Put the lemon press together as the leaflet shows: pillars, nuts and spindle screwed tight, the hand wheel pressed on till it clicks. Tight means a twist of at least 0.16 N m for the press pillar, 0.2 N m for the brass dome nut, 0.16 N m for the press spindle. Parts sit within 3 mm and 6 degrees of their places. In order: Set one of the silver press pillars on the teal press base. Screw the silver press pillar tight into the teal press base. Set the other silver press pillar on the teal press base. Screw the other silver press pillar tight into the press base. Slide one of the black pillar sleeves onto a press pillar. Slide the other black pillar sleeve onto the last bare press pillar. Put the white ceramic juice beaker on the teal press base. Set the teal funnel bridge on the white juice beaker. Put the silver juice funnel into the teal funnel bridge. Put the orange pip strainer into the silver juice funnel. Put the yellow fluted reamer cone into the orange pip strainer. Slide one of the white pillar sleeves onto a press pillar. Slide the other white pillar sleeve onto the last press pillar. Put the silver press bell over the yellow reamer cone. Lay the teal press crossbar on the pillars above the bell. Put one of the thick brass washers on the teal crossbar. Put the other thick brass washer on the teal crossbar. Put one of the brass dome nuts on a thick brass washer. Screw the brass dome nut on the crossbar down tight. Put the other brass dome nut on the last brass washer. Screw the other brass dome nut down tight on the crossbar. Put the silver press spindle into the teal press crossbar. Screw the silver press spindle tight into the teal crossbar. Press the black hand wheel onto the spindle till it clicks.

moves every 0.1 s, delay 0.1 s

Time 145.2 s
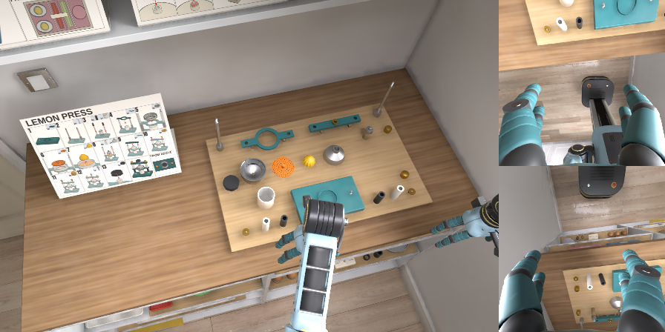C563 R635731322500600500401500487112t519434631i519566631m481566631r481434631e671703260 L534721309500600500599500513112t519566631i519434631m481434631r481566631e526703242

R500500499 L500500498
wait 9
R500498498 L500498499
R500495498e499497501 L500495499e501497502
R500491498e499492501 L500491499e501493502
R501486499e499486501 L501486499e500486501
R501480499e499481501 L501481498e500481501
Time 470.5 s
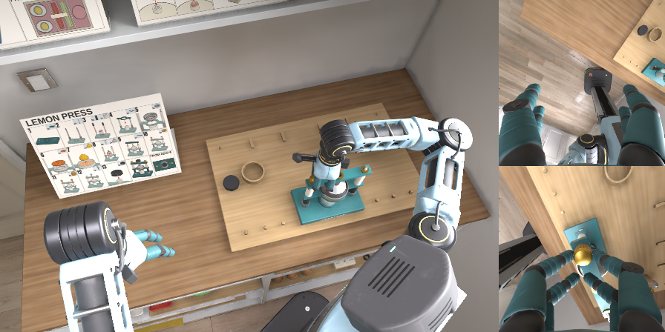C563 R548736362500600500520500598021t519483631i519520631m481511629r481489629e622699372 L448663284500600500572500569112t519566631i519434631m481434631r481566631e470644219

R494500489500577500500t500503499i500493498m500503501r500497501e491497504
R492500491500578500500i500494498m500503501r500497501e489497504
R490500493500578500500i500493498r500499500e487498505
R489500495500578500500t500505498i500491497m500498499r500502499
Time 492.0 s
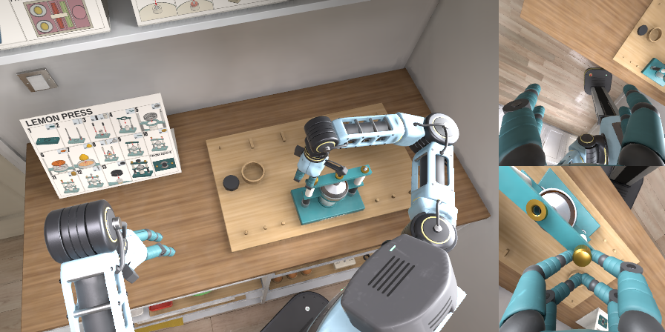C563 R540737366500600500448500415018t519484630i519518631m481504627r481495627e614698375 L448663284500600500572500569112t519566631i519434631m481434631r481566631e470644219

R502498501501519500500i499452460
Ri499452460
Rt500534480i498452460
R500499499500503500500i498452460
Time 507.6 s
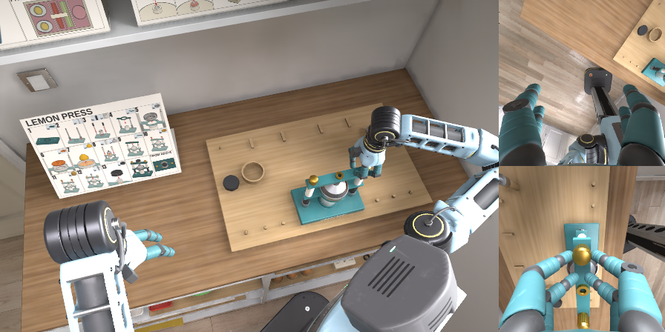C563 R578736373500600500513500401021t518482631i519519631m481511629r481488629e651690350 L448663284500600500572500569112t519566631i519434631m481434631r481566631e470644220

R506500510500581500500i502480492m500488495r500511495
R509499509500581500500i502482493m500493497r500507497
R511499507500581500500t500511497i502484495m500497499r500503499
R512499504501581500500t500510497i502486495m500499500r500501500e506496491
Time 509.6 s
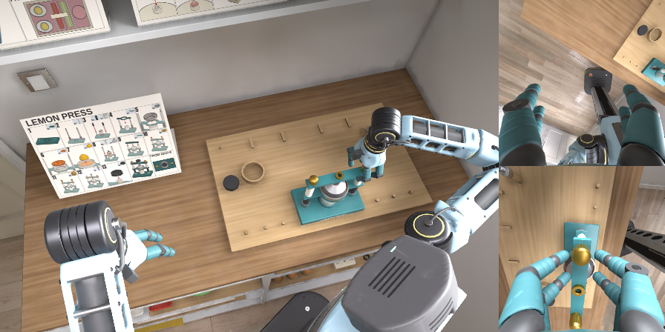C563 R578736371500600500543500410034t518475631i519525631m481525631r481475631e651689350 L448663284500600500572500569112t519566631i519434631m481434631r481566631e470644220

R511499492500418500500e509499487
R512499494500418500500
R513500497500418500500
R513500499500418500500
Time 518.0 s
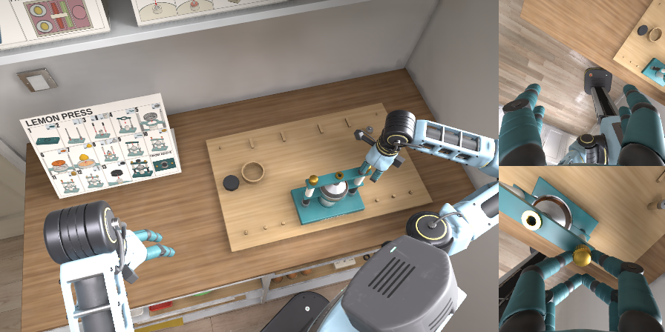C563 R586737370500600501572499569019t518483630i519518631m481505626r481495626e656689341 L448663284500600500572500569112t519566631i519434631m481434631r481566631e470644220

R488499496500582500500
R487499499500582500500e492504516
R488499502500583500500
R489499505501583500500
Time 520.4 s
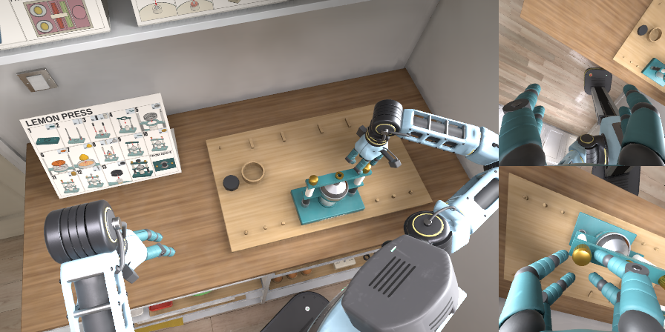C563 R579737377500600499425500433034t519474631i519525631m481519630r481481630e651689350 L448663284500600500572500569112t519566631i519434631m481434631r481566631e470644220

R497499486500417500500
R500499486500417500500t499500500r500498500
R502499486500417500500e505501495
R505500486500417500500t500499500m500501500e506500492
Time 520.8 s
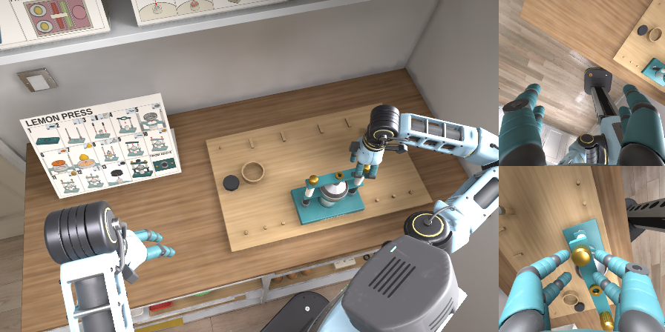C563 R578737373501600500504500400033t519476631i519525631m481524631r481476631e650689351 L448663284500600500572500569112t519566631i519434631m481434631r481566631e470644220

R507500488500417500500e506500491
R510500489500417500500e508497487
R512499492500417500500e510498485
R513499494500417500500e509499485
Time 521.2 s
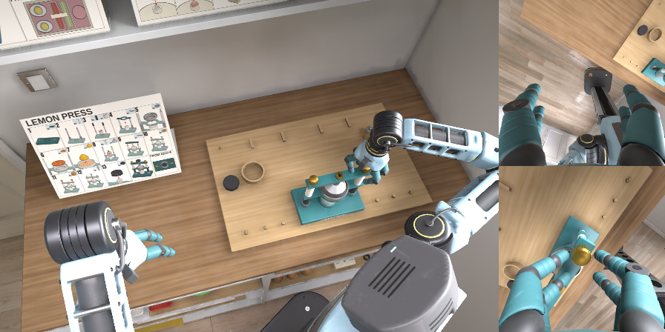C563 R580737370501600500580500440034t519475631i519525631m481525631r481475631e652689348 L448663284500600500572500569112t519566631i519434631m481434631r481566631e470644220

R513499498500417500500
R513499501500417500500
R513500503500417500500
R512500506500417500500
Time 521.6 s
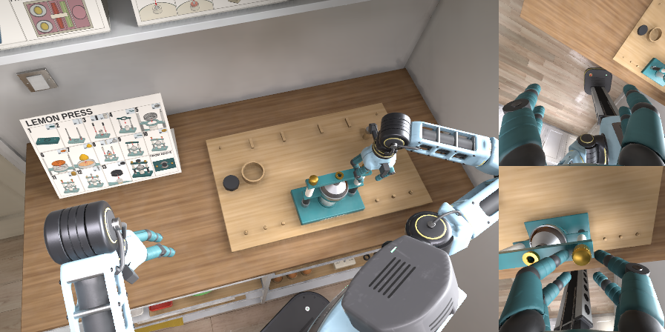C563 R583737369500600501597500523034t519475631i519525631m481525631r481475631e655688343 L448663284500600500572500569112t519566631i519434631m481434631r481566631e470644220

R510499508500417500500
R508499510500417500500e501505499
R505499511500417499500t500506500i500495500m500495500r500505500e500508504
R502500512500417499500t500512500i500488500m500489500r500511500
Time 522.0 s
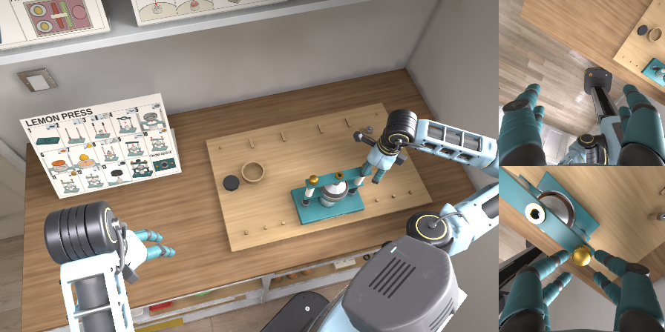C563 R587737371499600500544500590034t519475631i519525631m481525631r481475631e657688340 L448663284500600500572500569112t519566631i519434631m481434631r481566631e470644220

R499500512500421500500t500512500r500511500
R498500508500441500500t500503500i500495500m500495500r500505500
Rt500512494i500480491m500484493r500516493
Rt500525485i500462476m500468479r500532479
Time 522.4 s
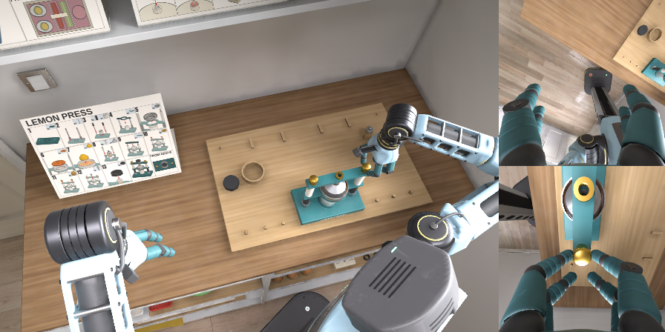C563 R587737375499600500464500593022t519481632i519520632m481515631r481485631e656690343 L448663284500600500572500569112t519566631i519434631m481434631r481566631e470644220

Rt500534478i500453462m500460466r500540466
Ri500454463m500469473r500531473
Rt499534479i500453462m500468473r500532473
hold
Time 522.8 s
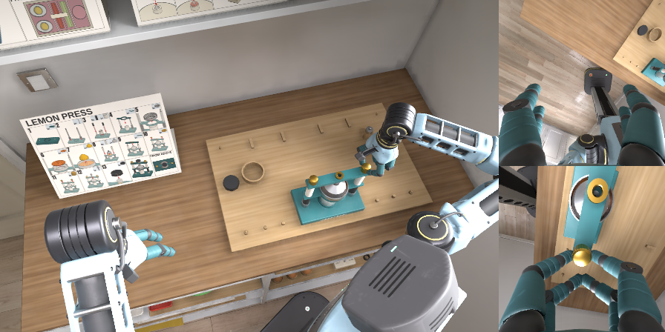C563 R587737376500600500452500588018t519483630i519518631m481505625r481495625e656690343 L448663284500600500572500569112t519566631i519434631m481434631r481566631e470644220

hold
R502499495500522500500
R503499492500545500500
R503499489500564500500
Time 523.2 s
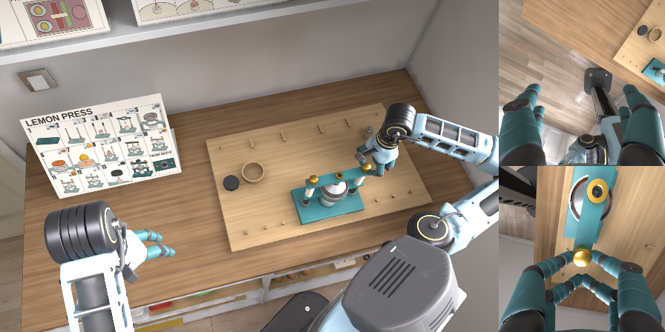C563 R587737375500600500455500589018t518483630i519518631m481505625r481495625e656690343 L448663284500600500572500569112t519566631i519434631m481434631r481566631e470644220

R501499487500573500500e502498495
R498499487500576500500
R496499487500577500500
R494499488500577500500
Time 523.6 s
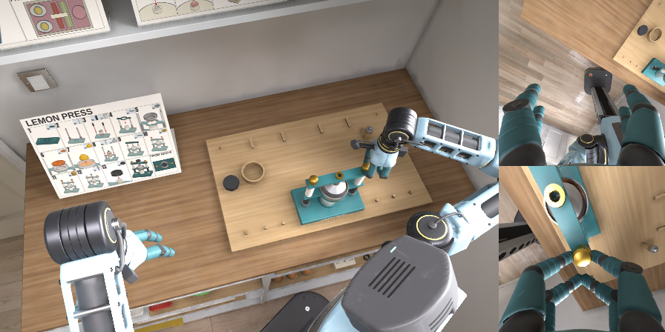C563 R587737372500600501524499597018t518483630i519518631m481505625r481495625e657689341 L448663284500600500572500569112t519566631i519434631m481434631r481566631e470644220

R492499490500577500500
R490499492500577501500
R489499494500577501500e494502511
R489499496500578501500
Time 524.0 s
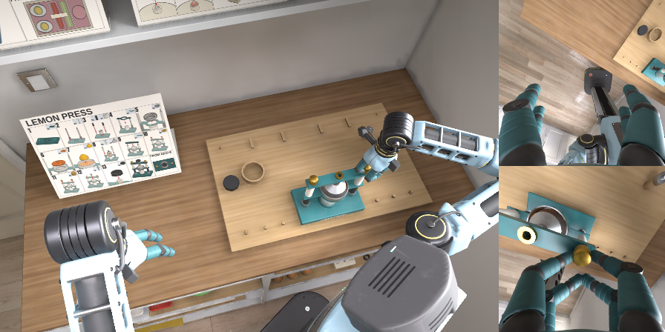C563 R585737369501600501587499549018t518483630i519518631m481505625r481495625e656688342 L448663284500600500572500569112t519566631i519434631m481434631r481566631e470644220

R488499499500578500500
R489499501500578500500
R489499503500577500500
R491499505501577500500
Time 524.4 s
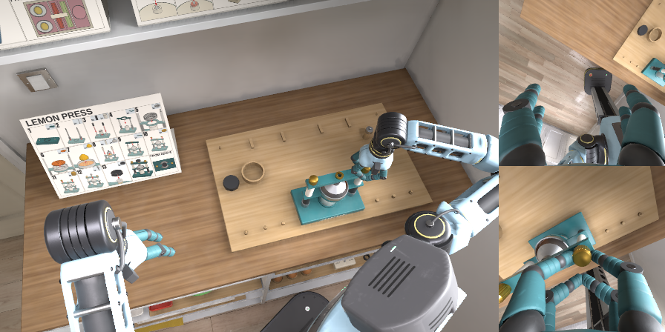C563 R581737369501600500595499469018t518483630i519518631m481505625r481495625e653689346 L448663284500600500572500569112t519566631i519434631m481434631r481566631e470644220

R492499507501577500500
R494499509501577500500t501534480i499453461e493504511
R497499510501578501500e494506508
R499499511501578501500e497505505
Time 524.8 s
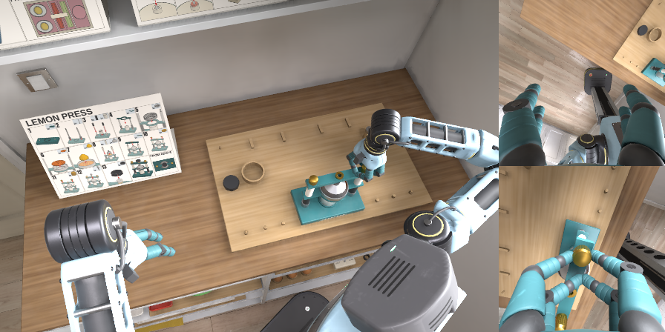C563 R578737371501600500542499409018t518483630i519518631m481505625r481495625e651689350 L448663284500600500572500569112t519566631i519434631m481434631r481566631e470644220

R502499510501576500500e497500503
R503499509500566500500i499453461e500500501
R504499507500555500500i499453461
R504499505500546500500i499453461
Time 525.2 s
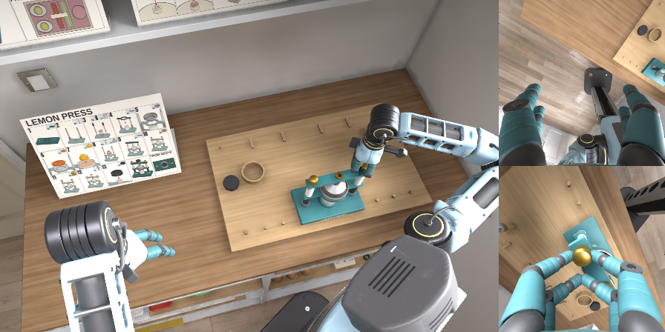C563 R578737375500600500465500406018t518483630i519518631m481505625r481495625e650690351 L448663284500600500572500569112t519566631i519434631m481434631r481566631e470644220

R504499503501540500500i499453461
R503499502501529500500i499453461
Ri499453461
Ri499453461
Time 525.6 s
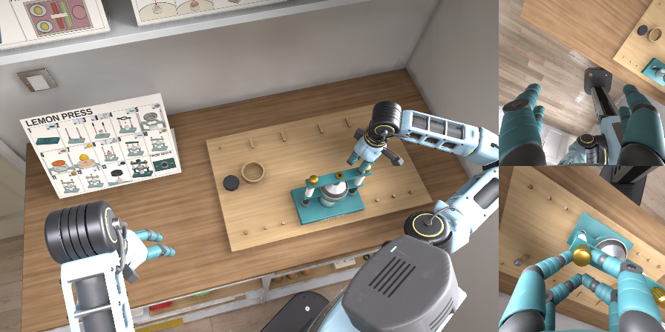C563 R579737377500600500427500431018t518483630i519517631m481505625r481495625e651689350 L448663284500600500572500569112t519566631i519434631m481434631r481566631e470644220

Ri499453461
Ri498453461
Ri498453461
R500499499500502500500i498453461
R501499499500509500500i498453461
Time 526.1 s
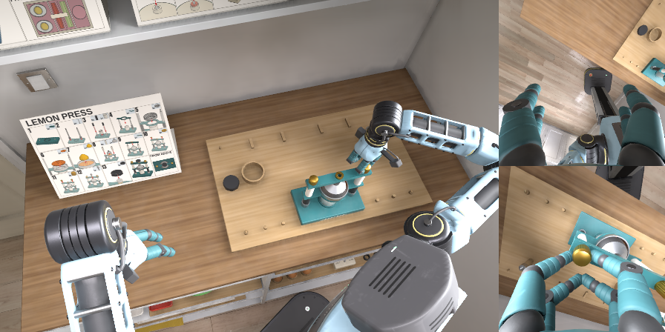C563 R579737377500600500423500436018t518483630i519517631m481505625r481495625e651689350 L448663284500600500572500569112t519566631i519434631m481434631r481566631e470644220

R502499500500517500500i498453461
R503499500500524500500t501533481i498453461
R504499501500527500500i498453461
R504499500500528499500i498453461
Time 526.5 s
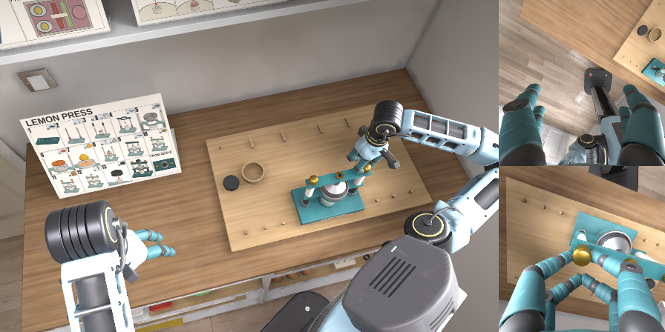C563 R580737377499600500414499450018t518483630i519517631m481505625r481495625e651689349 L448663284500600500572500569112t519566631i519434631m481434631r481566631e470644220

R504499500500527499500i498453461
R503499499500520500500i498453461
R502499499500512500500i498453461
Ri498453461
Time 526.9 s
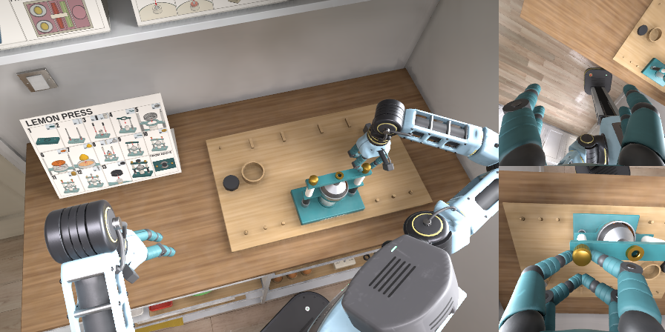C563 R581737378500600499404500473018t519483630i519517631m481505625r481495625e652688349 L448663284500600500572500569112t519566631i519434631m481434631r481566631e470644220

Ri498453460
Ri498453460
Ri498453460
R500499499500502500500i498453460
R501499499500506500500i498453460
R502499499500511500500i498453460
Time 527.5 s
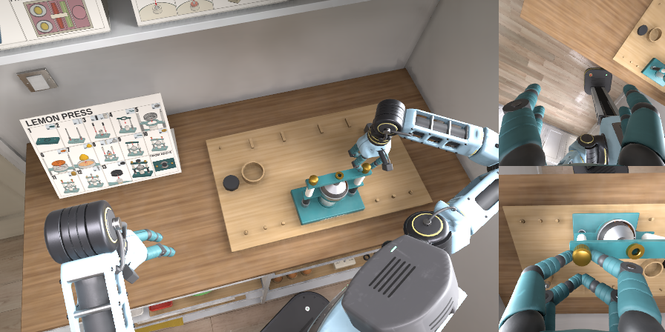C563 R581737378500600499403500476018t519483630i519517631m481505625r481495625e652688348 L448663284500600500572500569112t519566631i519434631m481434631r481566631e470644220

R503498499501515500500i498453460
R503498499501516500500i498453460
Ri498453460
R501499498500507500500i498453460
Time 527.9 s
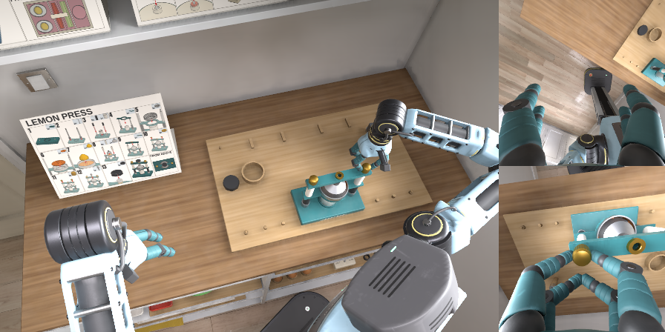C563 R582737378500600500401500487018t519483630i519517631m481505625r481495625e652687347 L448663284500600500572500569112t519566631i519434631m481434631r481566631e470644220

Ri498453460
Ri498453460
Ri498453460
Ri498453460
Rt500526487i498460473m500474481r500526481
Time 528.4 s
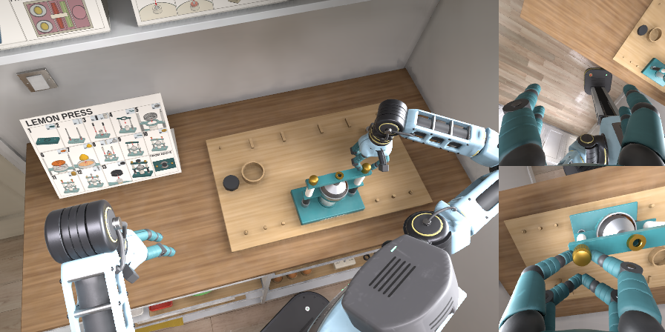C563 R582737378500600500400499493018t518483630i519517631m481505625r481495626e652687347 L448663284500600500572500569112t519566631i519434631m481434631r481566631e470644220

Rt500509497i499484494m500490495r500510495
R500499499500500500500t500499500i500501500m500501500r500499500
Rt500497500i500503500m500503500r500497500
R500497499t500496500i500505500m500504500r500496500
R501488499500501500500t500494501i500506500m500511503r500488503
R501477500t501493501i500506500m500514504r500486504
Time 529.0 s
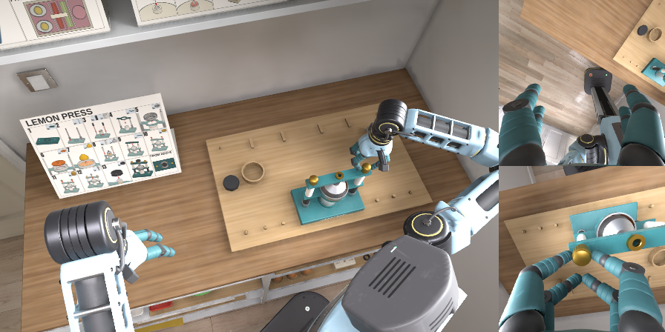C563 R582737378500600500400500492025t518479630i519521631m481508626r481492626e652687347 L448663284500600500572500569112t519566631i519434631m481434631r481566631e470644220

R504475507500498500500t500495501m500515504r500485504
R506479516500493500500t500498500m500511502
R509490529500478500500m500507501r500493501
R510501539500463499500m500504501
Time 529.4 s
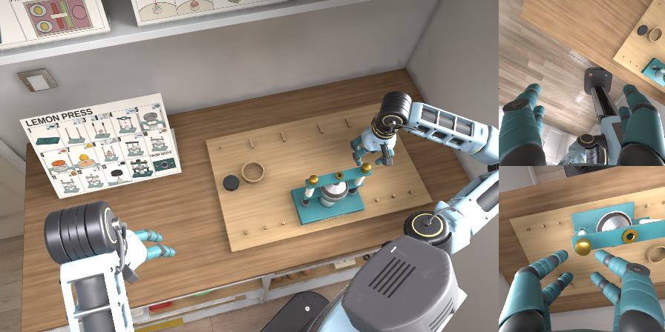C563 R583731380499600500400499491037t518473631i519526631m481523630r481477630e652687348 L448663284500600500572500569112t519566631i519434631m481434631r481566631e470644220

R512511546501448499500
R513517548501438499500
R514522547501431500500
R515524545501429500500
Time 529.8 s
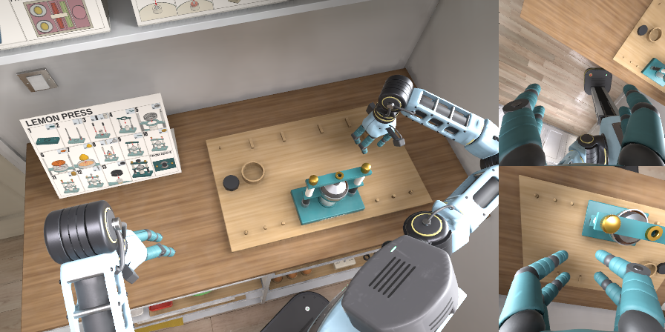C563 R586732393500600499415499448037t518473631i519527631m481527631r481474631e649689352 L448663284500600500572500569112t519566631i519434631m481434631r481566631e470644220

R516527543501427500500
R518529542502427500500
R519532540502427500500
R521534539502427500500
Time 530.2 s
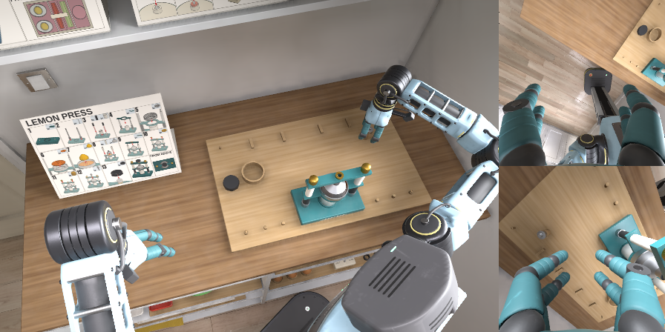C563 R590740407500600498474498403037t518473631i519527631m481527631r481474631e646692356 L448663284500600500572500569112t519566631i519434631m481434631r481566631e470644220

R523537537502427500500
R524539536502428500500
R524544533502435500500
R521547529502444500500
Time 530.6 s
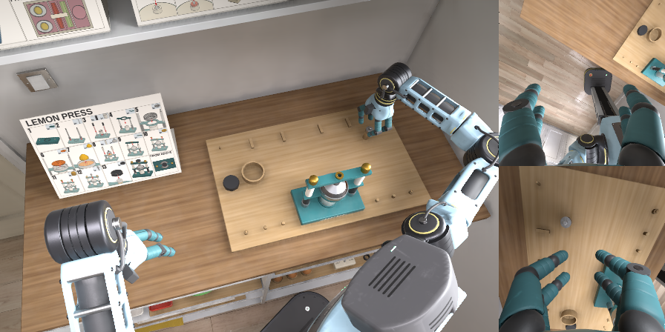C563 R596751419500600499549499413037t518473631i519527631m481527631r481474631e643695359 L448663284500600500572500569112t519566631i519434631m481434631r481566631e470644220

R516546521502461500500
R510541512502477499500
R505528505502489499500
hold
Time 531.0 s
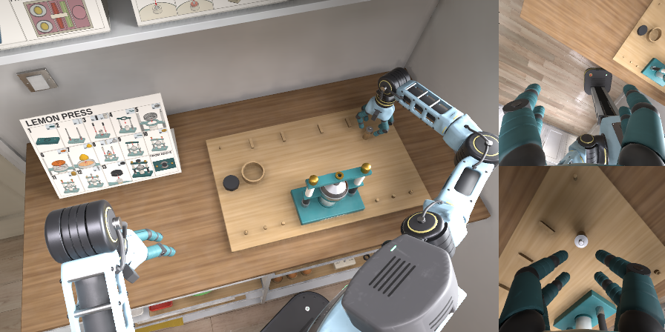C563 R602765427500600499584500446037t518473631i519527631m481527631r481474631e640700362 L448663284500600500572500569112t519566631i519434631m481434631r481566631e470644220

hold
hold
hold
hold
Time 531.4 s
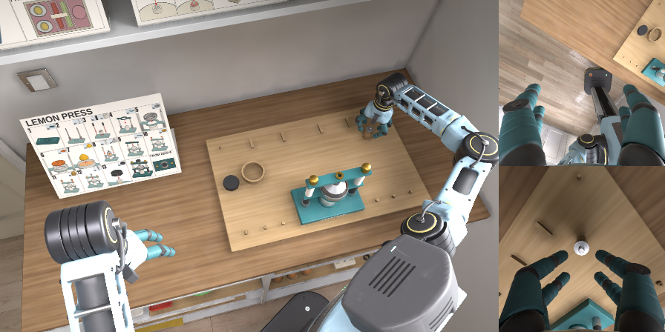C563 R602769428500600500586500449037t518473631i519527631m481527631r481474631e640701362 L448663284500600500572500569112t519566631i519434631m481434631r481566631e470644220

hold
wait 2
R500509499500500501500
R500519499
R500524499
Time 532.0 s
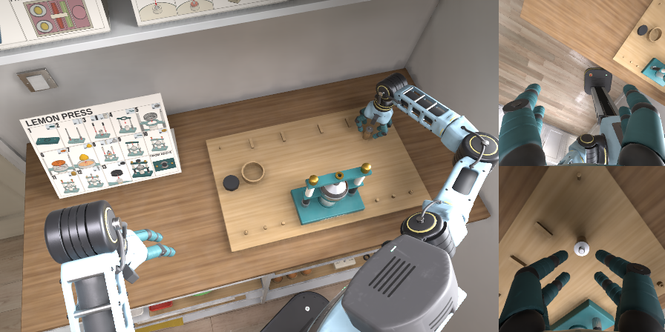C563 R602770428500600500586500449037t518473631i519527631m481527631r481474631e640701362 L448663284500600500572500569112t519566631i519434631m481434631r481566631e470644220

R500522499
R500515499500500500500
R500508498
hold
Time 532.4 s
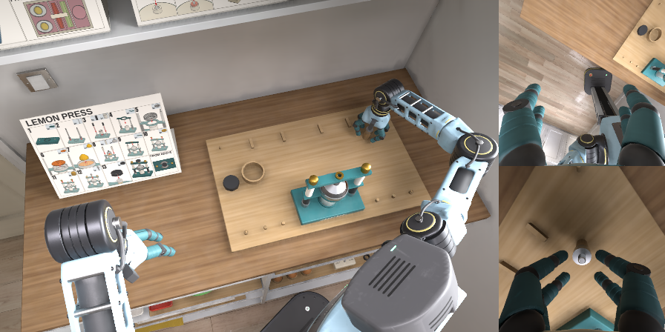C563 R602777428499600500586500449037t518473631i519527631m481527631r481474631e638703363 L448663284500600500572500569112t519566631i519434631m481434631r481566631e470644220

Rt500505500i500495500m500495500r500505500
Rr500509500
Rt500505500i500495500m500495500r500504500
Rt500505500i500495500m500495500r500504500
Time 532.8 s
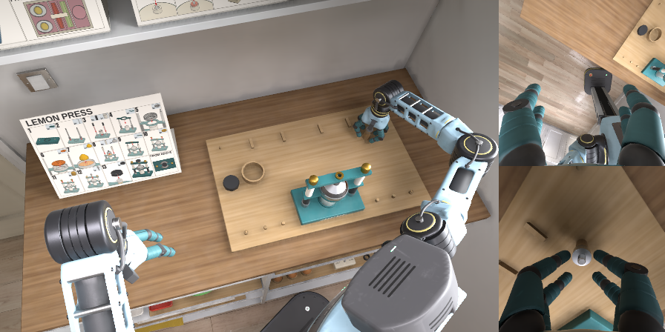C563 R602778428499600500586500449029t518477631i519523631m481523631r481479631e638703363 L448663284500600500572500569112t519566631i519434631m481434631r481566631e470644220

Rt500505500i500495500m500495500r500503500
Rt500501500i500499500m500499500r500501500
Rt500504498i500492497m500493497r500507498
Rt500510496i500483493m500484494r500516494
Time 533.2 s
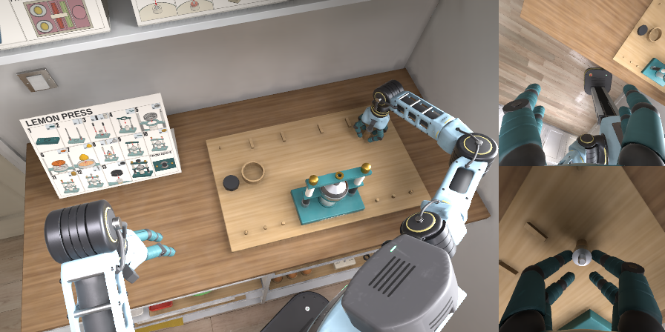C563 R602778428499600500586500449024t518480631i519520631m481519631r481481631e638703363 L448663284500600500572500569112t519566631i519434631m481434631r481566631e470644220

Rt500515494i500476490m500478490r500522490
Rm500483492r500517492
Rt500516494i500477490m500489495r500511495
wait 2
R500487499
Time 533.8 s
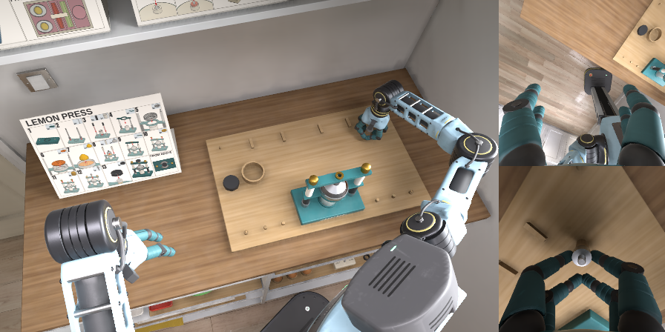C563 R602778428499600500586500449020t518482630i519518630m481506626r481495626e638703363 L448663284500600500572500569112t519566631i519434631m481434631r481566631e470644220

R500476499
R500465499t500514495i500478491m500491496r500508496
R500459497500499500500i500479491m500492496
R497455492500494500500i500479492r500507497
